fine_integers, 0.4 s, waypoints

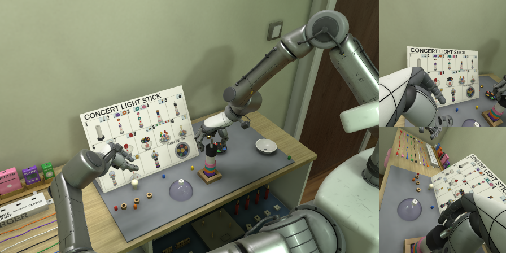R 605 1 157, 1 0 -100, 67 75 0, 50, tips 13 18 134, 26 83 135, 7 84 136, -11 43 71. L 608 324 245, -11 -70 -71, -99 16 0, 13, tips 15 -30 134, 16 -71 135, 7 -47 80, -11 -43 71. Base. Camera -137 686 986, 64 -50 -59, -60 -80 3
60499,124,15741,11189,29292,1,4983,1317,1750,13381,2609,8328,13540,719,8378,13558,-1077,4307,7061,60788,32364,24549,15978,-18792,6593,1313,1519,-2986,13380,1626,-7146,13525,677,-4690,7991,-1067,-4332,7148,0,0,0

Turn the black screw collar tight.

60600,-70,15710,11227,29307,45,5020,1350,1758,13386,2606,8336,13538,715,8447,13554,-1077,4309,7171,60859,32222,24555,15983,-18795,6574,1260,1513,-2950,13380,1631,-7078,13514,662,-4712,7994,-1059,-4332,7107,-4,3,-2
